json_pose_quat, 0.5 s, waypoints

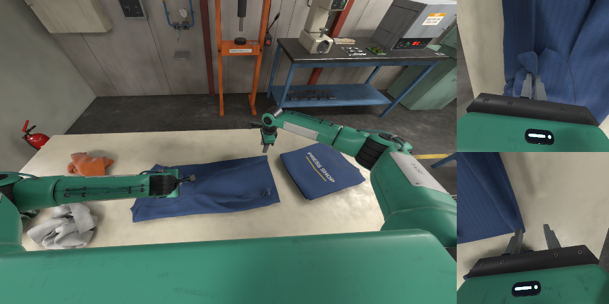R 655 -223 865, 1 0 -100, 100 -1 0, 45. L 475 210 847, 49 -1 -87, -87 0 -49, 6. Base. Head -3 52. Camera 131 -4 1499, 62 -3 -79, -5 -100 0
{"right": {"position": [0.655, -0.223, 0.865], "rotation": [0.001, 0.710, 0.705, 0.003], "gripper": 0.045}, "left": {"position": [0.475, 0.210, 0.847], "rotation": [0.178, -0.682, 0.686, -0.182], "gripper": 0.006}, "base": [0.000, 0.000, 0.000], "head": [-0.050, 0.900]}

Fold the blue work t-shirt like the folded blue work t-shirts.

{"right": {"position": [0.657, -0.224, 0.873]}, "left": {"position": [0.466, 0.209, 0.837], "rotation": [0.187, -0.679, 0.683, -0.193], "gripper": 0.005}, "head": [-0.052, 0.899]}
